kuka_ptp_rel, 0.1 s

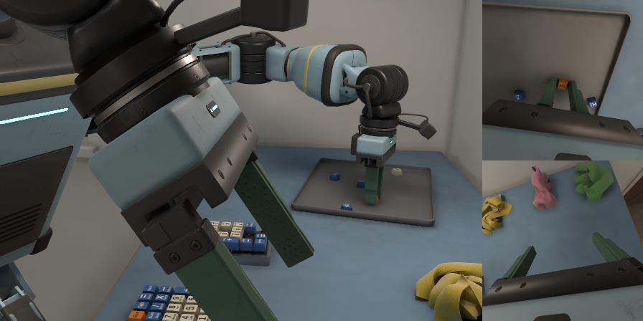R joints -24 146 61 80 -72 55 18, 690 -207 209, 52 22 -83, 39 -92 1, 110. L joints 135 67 -108 86 -84 85 21, 529 486 18, 0 0 -100, 6 -100 0, 25. Torso joints 342. Base. Camera 805 -443 363, -50 82 -28, 85 52 1

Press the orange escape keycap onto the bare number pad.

L: GRIP(14.0)
